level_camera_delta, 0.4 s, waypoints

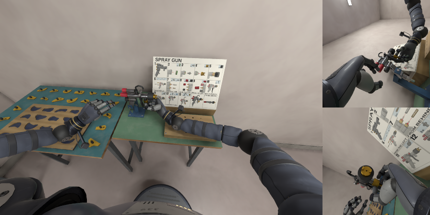R -96 412 420, -95 -31 -5, -5 0 100, 15, tips 17 26 107, 17 68 108, 7 43 73, -10 40 64, -22 39 57. L -261 402 375, 49 26 83, -62 78 12, 30, tips 15 -25 125, 24 -70 125, 6 -69 126, -10 -40 66, -21 -40 59. Base. Camera 1393, 0 74 67, 100 0 0

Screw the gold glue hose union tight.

R501500504500550499499t500500500i500500500m500500500r500500501l500500502 L499500500500500500499t500500500m500500500r500500500l500500500 B500500500
